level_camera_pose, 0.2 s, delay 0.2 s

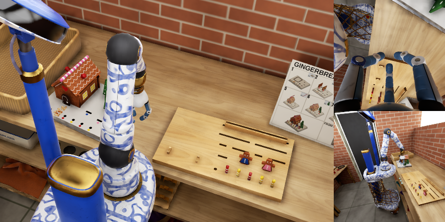R -80 1251 1175, -1 100 0, 57 1 82, 26, tips 0 -21 146, 18 10 147, -18 10 147. Base. Camera 2216, 2 72 70, 100 -3 0
R480813544499600500557501582026t500500500i500500500m500500500 B500500500

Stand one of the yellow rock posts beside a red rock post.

R503815534500600500551500586025
